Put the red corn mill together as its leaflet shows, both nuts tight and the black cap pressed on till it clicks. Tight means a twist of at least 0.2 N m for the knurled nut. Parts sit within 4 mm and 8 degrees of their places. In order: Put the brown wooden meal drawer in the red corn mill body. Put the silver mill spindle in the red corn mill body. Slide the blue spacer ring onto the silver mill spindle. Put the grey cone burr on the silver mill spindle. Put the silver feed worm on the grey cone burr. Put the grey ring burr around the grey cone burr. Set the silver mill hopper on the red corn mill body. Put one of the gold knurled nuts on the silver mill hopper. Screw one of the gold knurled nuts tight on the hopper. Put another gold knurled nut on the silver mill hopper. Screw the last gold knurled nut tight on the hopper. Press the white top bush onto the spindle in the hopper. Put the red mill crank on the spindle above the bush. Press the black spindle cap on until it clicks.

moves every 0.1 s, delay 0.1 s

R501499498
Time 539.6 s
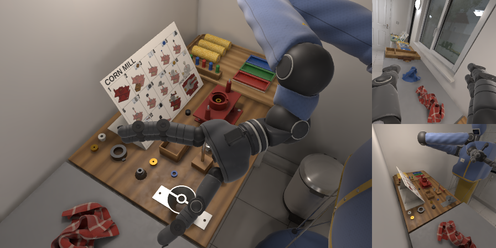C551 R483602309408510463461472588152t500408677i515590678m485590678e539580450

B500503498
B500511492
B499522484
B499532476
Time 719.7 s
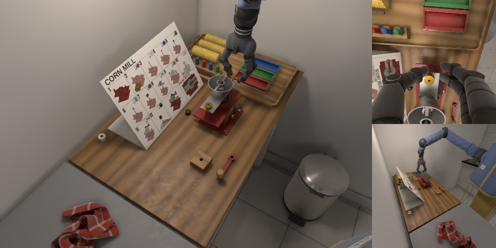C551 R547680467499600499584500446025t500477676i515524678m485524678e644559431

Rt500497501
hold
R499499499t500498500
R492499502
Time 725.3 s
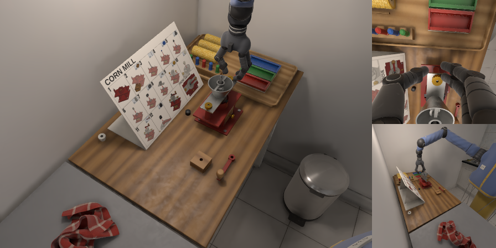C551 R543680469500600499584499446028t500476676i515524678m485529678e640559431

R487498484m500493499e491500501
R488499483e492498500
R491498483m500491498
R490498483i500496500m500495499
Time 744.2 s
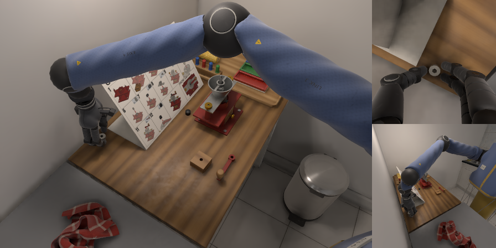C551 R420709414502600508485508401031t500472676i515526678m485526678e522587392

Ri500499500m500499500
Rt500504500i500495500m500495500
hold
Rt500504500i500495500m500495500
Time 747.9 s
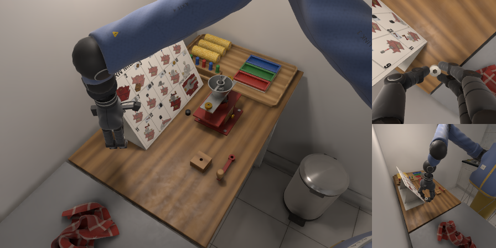C551 R449676388499600508508508401017t500479676i515519678m485518678e547555402

R545469507499491499500
R544470511499491498500
R544472516499491498500e545479512
R544473519499491499500e547480511
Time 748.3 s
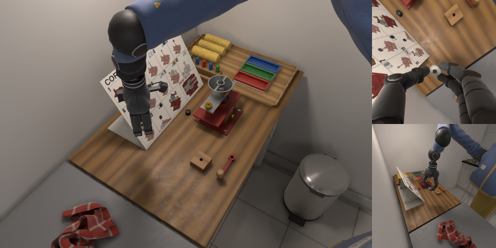C551 R468663392499600508522508403017t500479676i515519678m485518678e567544409

R544475522500491499500e549484511
R543477525500491499500e548488511
R542479528500491499500e547490510
R541481531500491499500e547491509
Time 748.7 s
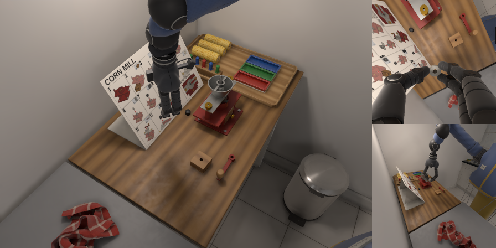C551 R486653402497600508535508407017t500479676i515519678m485518678e589536413

R540484532500491499500e545495508
R539485533500491499500e545497507
R539487534500491499500e543498505
R538488536500492499500e541500505
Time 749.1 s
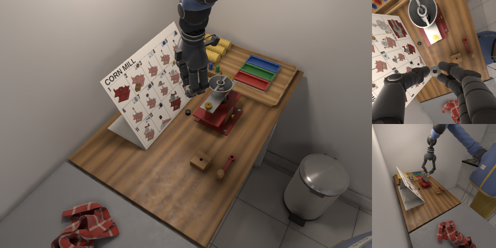C551 R504647416497600507547508412017t500479676i515519678m485518678e610533417

R537491537500493499500e539503505
R536495538501494500500e537505505
R533499536501496500500e532507505
R529502533501497499500e526508505
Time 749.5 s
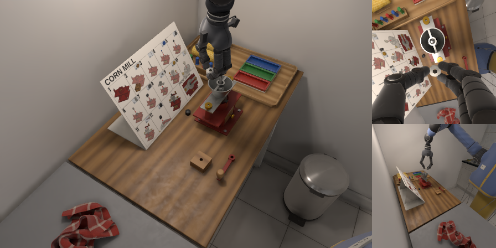C551 R520645433496600507556508417017t500479676i515519678m485518678e628534418

R522506526e517509505
R514510517e511509505
R507508508
hold
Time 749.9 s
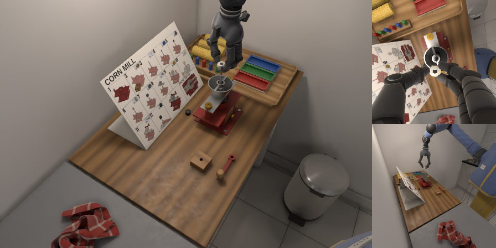C551 R529648443496600507558507419017t500479676i515519678m485518678e636537420

hold
R500498498
hold
R500500499
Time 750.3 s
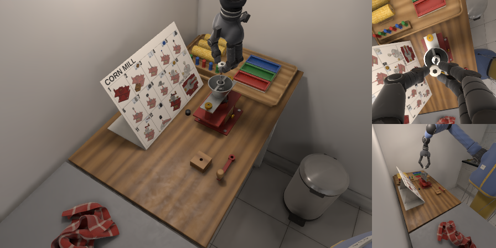C551 R529649444497600507557508419017t500479676i515519678m485518678e637537420

R500503499500497501500i500493497
R501507499500495501500
R502510500500494501500
R501511499500494500500t500504499i500495499m500498500
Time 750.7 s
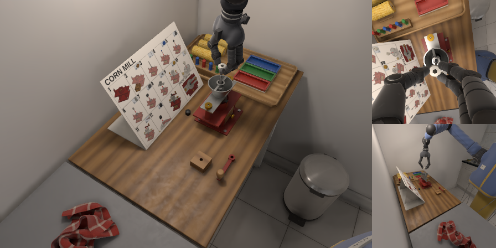C551 R530651444496600507561508421017t500479676i515518678m485518678e638538421

R501509499500496500500
R500507498i500495498
R500506498m500497499
R500506498
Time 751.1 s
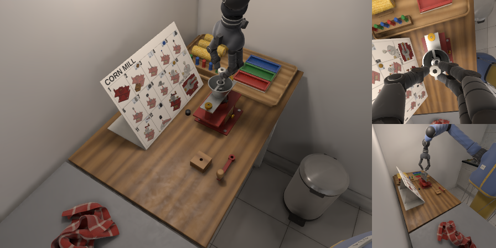C551 R530656444495600506565508424018t500478676i515519678m485518678e638541422

R500506499
R500506499
R500505498
R500505498
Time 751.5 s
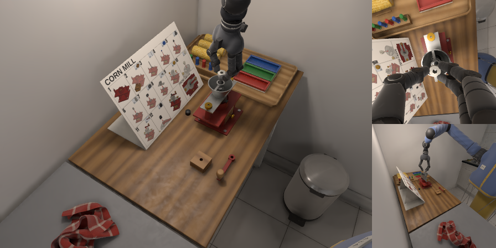C551 R530659444495600506565508424017t500478676i515519678m485518678e638542423

hold
Rt500505498
Rt500506498i500495499
Rt500507497i500494498m500497499
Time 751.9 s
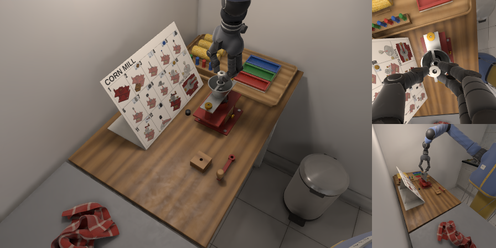C551 R530659444495600507565508424017t500478676i515518677m485518678e638543424

hold
R500500498t500507498
R500500498500499500500
R499500499500494500500e499499500
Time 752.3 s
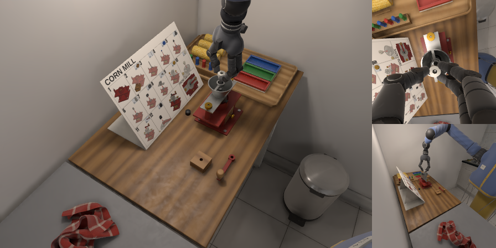C551 R530659444495600506565508424017t500478676i515518677m485518678e638543424

R499500499500490500500
R499500498500491500500
R500500497500494500500
R500499497500499500500t500506498i500495498m500497499
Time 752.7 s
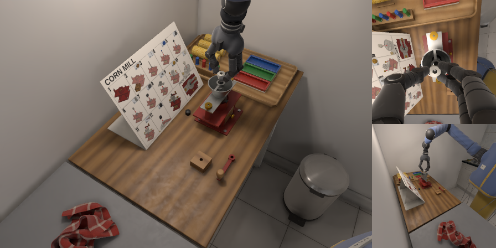C551 R530660444494600506574508433017t500479676i515518677m485518678e638542423

R500499497500504500500i500494498
R500499498500508500500t500507498m500496499
R501499499500512500500
R501499499500513500500t500504499i500496499m500498500
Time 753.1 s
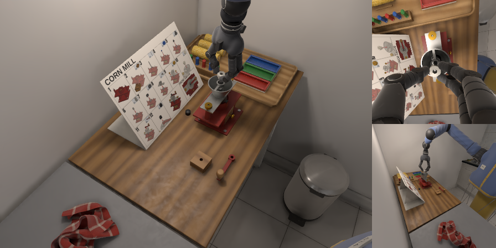C551 R530660444495600506568508427017t500479676i515518677m485518678e638542423

R501499499500512500500i500495499
R500499499500510500500t500505498m500497499
R500498499501506500500t500504499
R499498499501501500500
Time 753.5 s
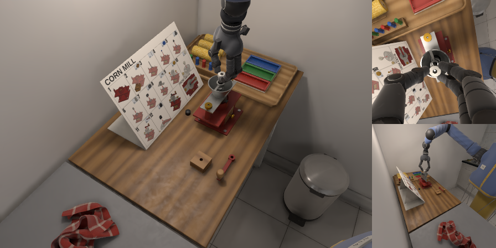C551 R530660444496600506555508417017t500479676i515519678m485518678e638544424

R499498499500496500500e498499499
R499499499500491499500t500505498m500498499
R499499499500489500500
R499499498500493500500
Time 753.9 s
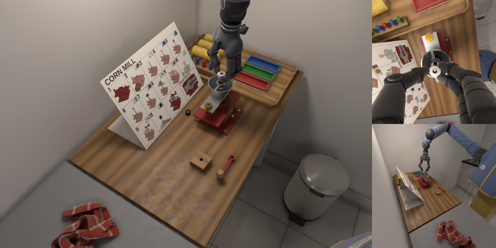C551 R530660444496600507562508422018t500478676i515519678m485518678e637543423

R501499498
hold
R500499498
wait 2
R500505499
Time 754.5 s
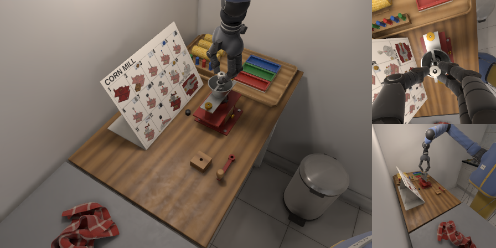C551 R530660444495600506565508424017t500479676i515519678m485519678e637543423

R501510500
R501510500
R500507499
R499505498
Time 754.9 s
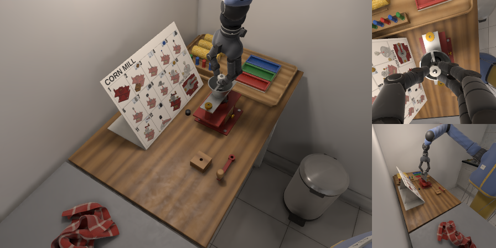C551 R530664445495600506565508424017t500479676i515519678m485519678e637545424

R500504498
R500502499
hold
hold
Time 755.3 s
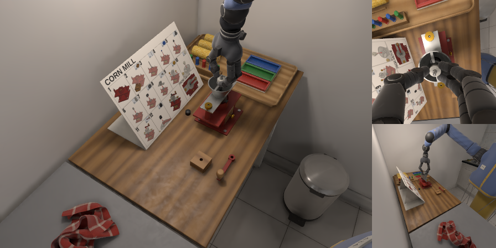C551 R530666445495600506565508424017t500479676i515519678m485519678e637546425

hold
hold
hold
R499499498
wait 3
R499499498500502500500
R499501498500506500500
R500502499500509500500
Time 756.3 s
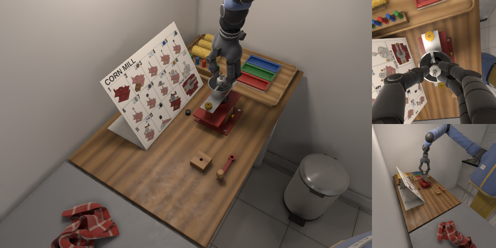C551 R530666445495600506564508423017t500479676i515519678m485519678e636546425

R500503499500510500500m500497499e498503502
R500502499501509500500t500504499
R499502498501506500500
R499502498500503500500t500506498i500494498
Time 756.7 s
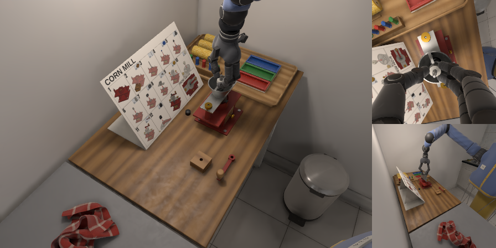C551 R530667445496600507553508416017t500478676i515519678m485518678e636546426

Rt500507498m500497500
Ri500494498
hold
R500499499
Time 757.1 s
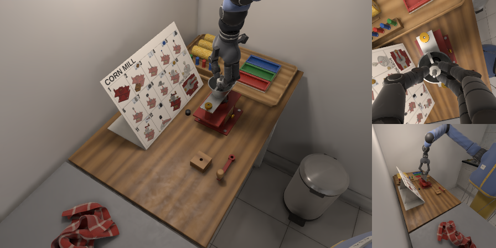C551 R530667445496600506551507414017t500478676i515518678m485518678e635547426

hold
R500499498
hold
R500498498
R500498499500500500500
hold
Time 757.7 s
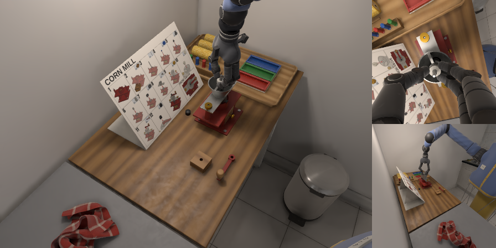C551 R530667445496600506551507414017t500479676i515518678m485518678e636547426

hold
R500499498
Rt500505498i500495498m500497499
R500500499t500502500i500498500m500499500
R499502499501500500500t500499500i500501500m500501500
Rt500498500i500502500m500503500
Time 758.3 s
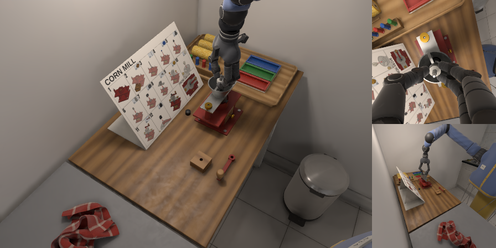C551 R530667445496600506551508414018t500478677i515519678m485518678e636547426

Rt500497500i500503500m500504501
Rt500497500i500504500m500505501
Rm500505501
Rt500500499m500506502
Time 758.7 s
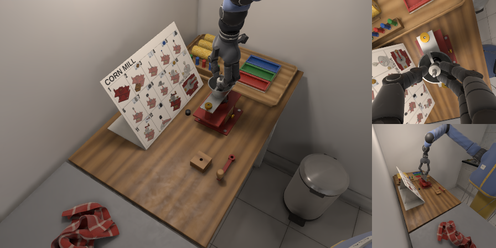C551 R530667445496600507551508414024t500474677i515522678m485519677e636547426

Rm500506502
Rt500501500m500507502
R500500498
Rm500508503
R500497498m500508503
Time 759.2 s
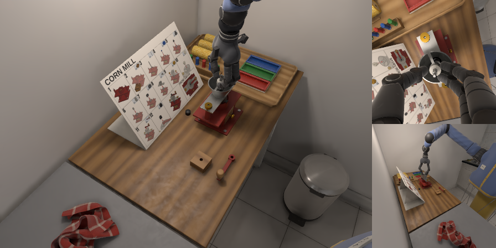C551 R530667445496600507551508414024t500475676i515523678m485520677e636547426

R500489498m500509503
R500479498
R500471498t500499500i500501500m500500499
R500471495500499500500t500496500i500504500m500500499
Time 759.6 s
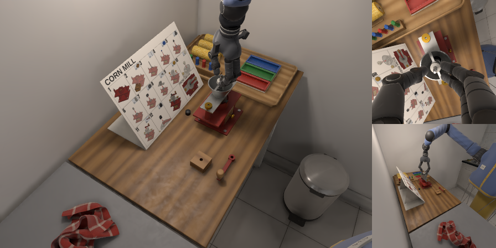C551 R530662445496600507551508414028t500475676i515524678m485528680e636545425

R500482485500495499500t500487500i500513500m500508499e501490494
R501497473500490499500t500480500i500520500m500518499e499493496
R501507465500480498500t500475500i500525500m500524499
R502511463500472497500t500474500i500527500m500527500
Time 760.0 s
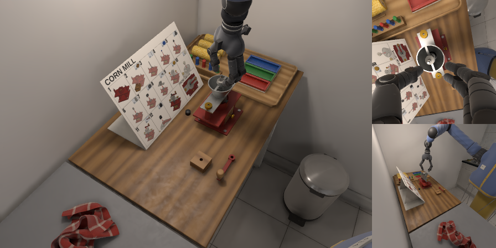C551 R530657437496600507560508420057t500459677i515539678m485539678e638540422

R502514464499467497500t500473500i500527500m500527500
R502514466499466498500t500478500i500524500m500524500e495500500
R502514467499466498500t500485499e495499500
R501514467499466498500t500492499i500508499e494503502
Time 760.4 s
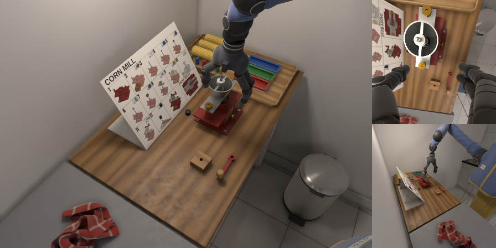C551 R531663422497600505591505458121t500428677i515571679m485571679e635539422

R501515468499466498500t500496500e496518510
R501515468499466498500t500499500e496520512
R502516469499467498500e492511507
R502516469498467498500e489504503
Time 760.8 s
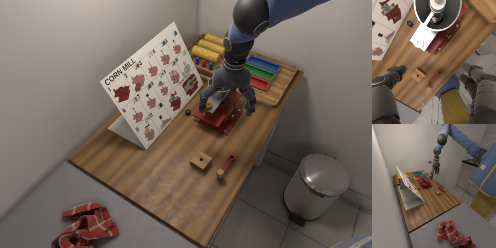C551 R531670409498600504600501508130t500423677i515576678m485575678e632543424

R502517468498466499500e489504502
R501517469499466499500
R502518469499467499500
R502519469498467499500
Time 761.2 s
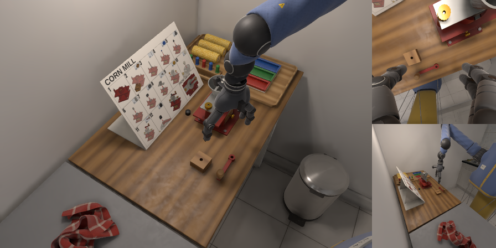C551 R532678396499600502583499556129t500423676i515576678m485575678e626544424

R502522468498471499500e482509504
R502523468499477500500e480510504
R501521474499486500500e482511504
R501516483499494500500
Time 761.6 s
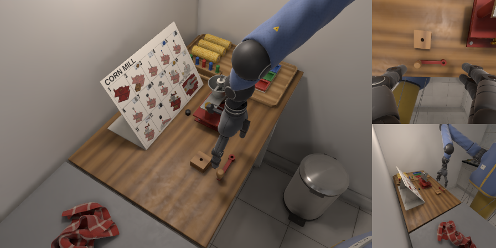C551 R533688383500600500555500583129t500423676i515576678m485575678e616546425

R500508492
R500502497
hold
hold
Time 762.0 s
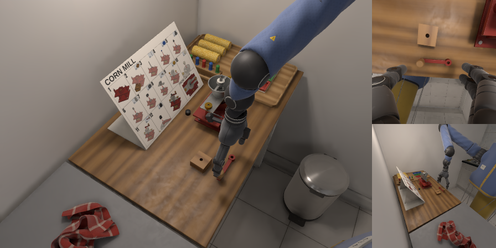C551 R533692380500600500553500585129t500423676i515576678m485575678e613549426

R500507499
R500516499501501500500
R500522499501502500500
R500524499
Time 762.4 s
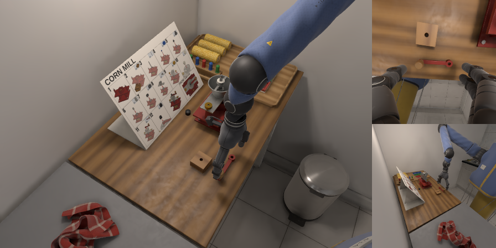C551 R533698380500600500554500584129t500423676i515576678m485575678e610554428

R501525499e492519507
R500523499
R500518499e498520508
R500512498e502522509
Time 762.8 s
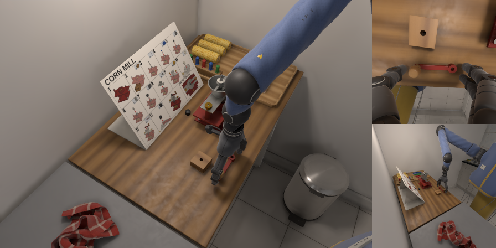C551 R533707381500600500555500584129t500423676i515576678m485575678e606559430

R500506499
hold
hold
hold
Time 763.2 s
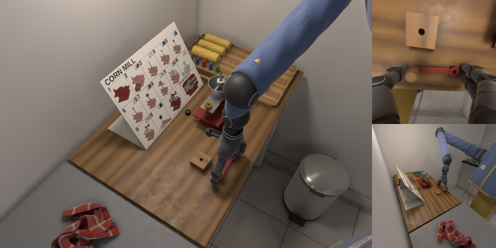C551 R533710381500600500555500584129t500423676i515576678m485575678e606565432

R500499498
R500501498
R500503499
R499503499
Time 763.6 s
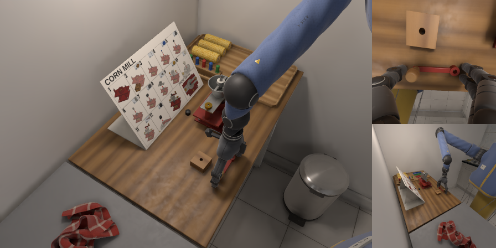C551 R533710380500600500555500584129t500423676i515576678m485575678e606565432

R500502499
R500502499
R500499499
hold
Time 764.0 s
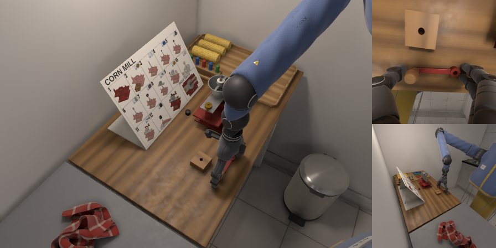C551 R533711381500600500555499584130t500423676i515576678m485575678e605566432

hold
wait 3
Rt500506500i500495500m500496500
hold
Ri500495500m500495500
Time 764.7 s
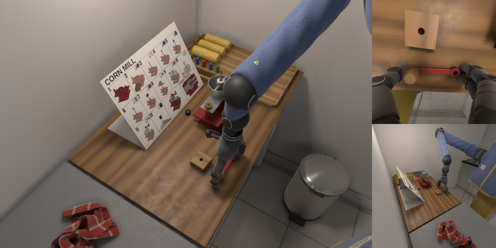C551 R533711381500600500555500584125t500426676i515573678m485574678e606566432

Ri500494500m500495500
Ri500494500m500495500
Rt500502500i500494500m500495500
Rt500503500i500494500m500495500
Rt500504500i500494500m500494500
